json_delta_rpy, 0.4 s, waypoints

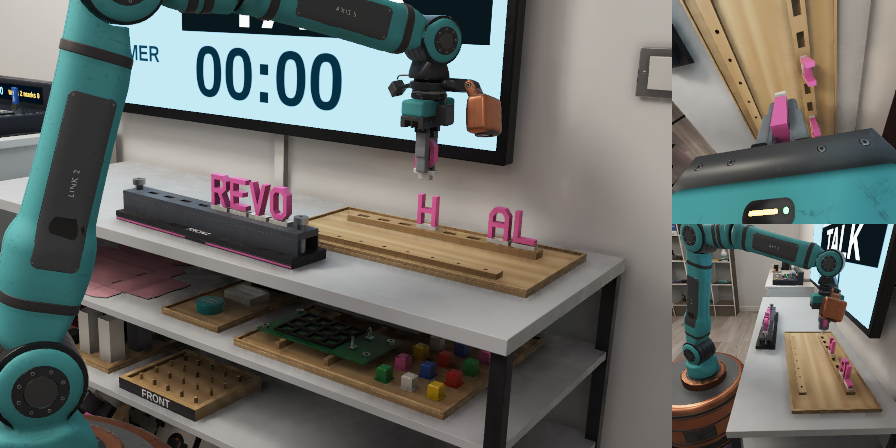R 755 44 154, 1 0 -100, 88 48 0, 14. Base. Camera 14 -1197 416, 40 88 -25, 91 -41 3

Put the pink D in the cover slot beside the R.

{"arm": {"position": {"x": -138.7, "y": 78.6, "z": 18.7}, "rotation": {"roll": -0.1, "pitch": 0.0, "yaw": -0.6}, "grip": 0.00}}
